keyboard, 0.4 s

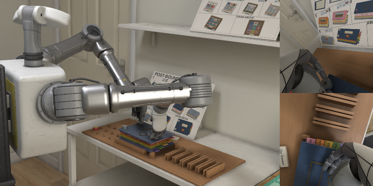R 78 576 1594, -31 44 84, 15 90 -41, 39, tips 14 23 134, 25 78 136, 6 78 136, -11 79 131. L 22 611 1735, 1 100 0, 15 0 -99, 17, tips 16 -27 122, 17 -74 123, 7 -47 80, -11 -43 71. Base. Camera 697, 1 26 97, 100 -3 0

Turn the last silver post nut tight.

R> z12 L> a1 r1 x4 thumb 0 -4 0 index 1 3 0
